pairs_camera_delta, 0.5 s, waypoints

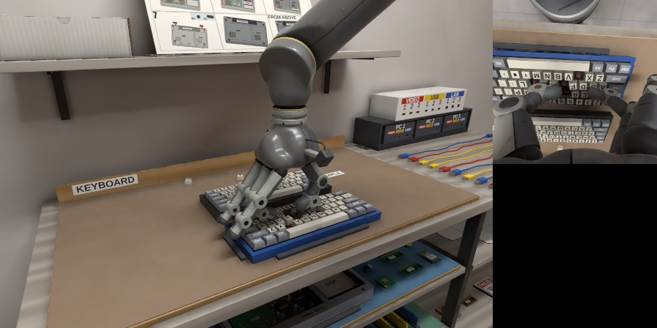R 77 94 602, 2 94 34, -89 17 -42, 43, tips 0 -34 158, 30 125 157, 0 32 160, -30 117 163. Base. Camera 352, -2 -94 -35

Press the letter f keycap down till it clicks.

position x=+0 y=+1 z=+1 rotation rx=+0.1 ry=+0.0 rz=+0.0 grip=-25 thumb thumb_x=+0 thumb_y=+13 thumb_z=+0 index index_x=+0 index_y=+0 index_z=+0 middle middle_x=+0 middle_y=-12 middle_z=+0 ring ring_x=+0 ring_y=+7 ring_z=-6 | base forward=+0 left=+0 turn_left=+0.0
